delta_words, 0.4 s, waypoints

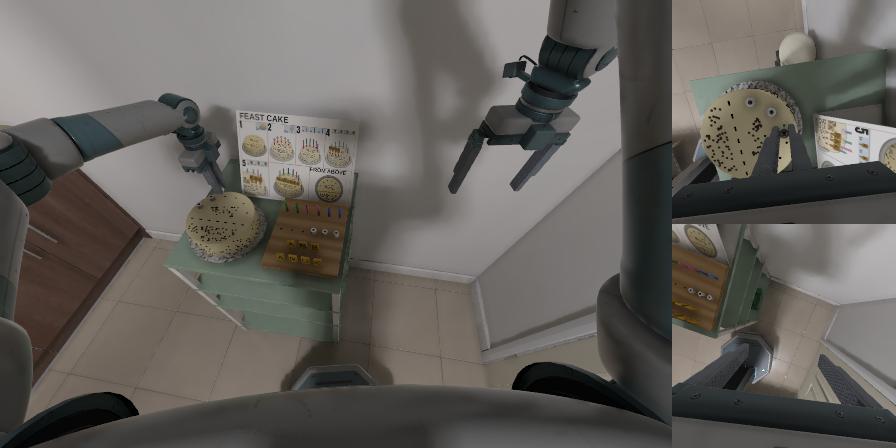R 322 380 381, 0 100 -1, 100 0 6, 128. L -380 583 573, 0 100 0, 16 0 99, 17. Base. Camera 712, 0 81 59, 100 0 0

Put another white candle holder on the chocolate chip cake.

R right 1 tipaway 0 L right 1 down 11 tipaway 0 close 17 B500500500
